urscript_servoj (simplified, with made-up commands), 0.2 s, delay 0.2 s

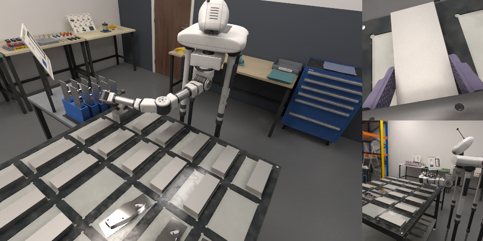R joints 20 81 85 69 56 103 101, 458 -471 48, -68 19 -71, 26 96 0, 75. Torso joints 677. Base. Camera 1493 233 820, -78 -23 -58, -32 95 6
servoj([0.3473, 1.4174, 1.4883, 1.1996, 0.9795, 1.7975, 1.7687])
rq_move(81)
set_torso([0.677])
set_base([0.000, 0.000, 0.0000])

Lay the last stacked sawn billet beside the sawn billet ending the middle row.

servoj([0.3467, 1.4665, 1.4469, 1.2063, 0.9366, 1.8362, 1.7277])
rq_move(105)
